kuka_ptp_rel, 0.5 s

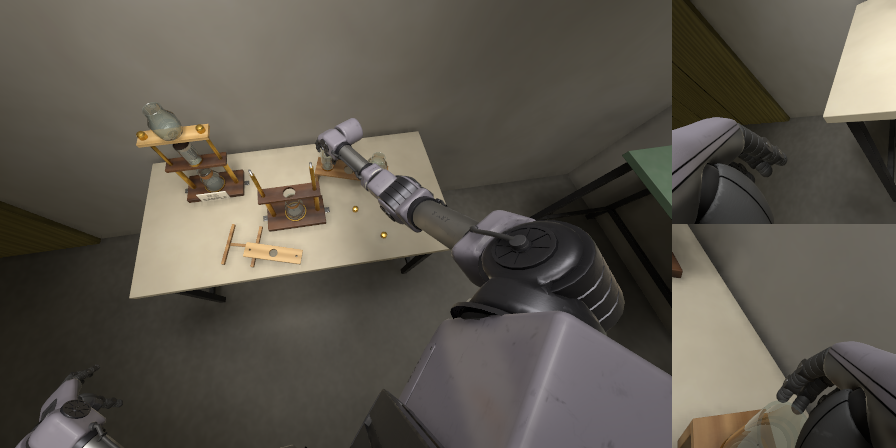R joints 33 25 46 23 -45 -3, 602 -541 147, 0 0 -100, 97 -26 0, 70, tips 15 4 124, 24 90 125, 5 89 125, -15 89 122, -37 89 109. L joints 21 20 77 22 -62 -5, 593 425 195, 0 0 -100, -100 0 0, 96, tips 15 12 123, 26 -105 124, 5 -106 125, -16 -106 122, -40 -102 103. Torso joints 563. Base. Camera 195 -47 932, 23 -32 -92, -81 -59 0

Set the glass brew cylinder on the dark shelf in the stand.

R: PTP_REL {A1 0.10, A2 -0.03, A3 -0.24, A4 0.02, A5 0.14, A6 -0.10}
R: GRIP(46.3)
R: SET_thumb({thumb_x 0.1, thumb_y 10.0, thumb_z 0.0})
R: SET_index({index_x -1.4, index_y -8.3, index_z 0.0})
R: SET_middle({middle_x 0.0, middle_y -7.8, middle_z 0.0})
R: SET_ring({ring_x 1.3, ring_y -9.9, ring_z 0.0})
R: SET_little({little_x 1.8, little_y -9.1, little_z 0.2})
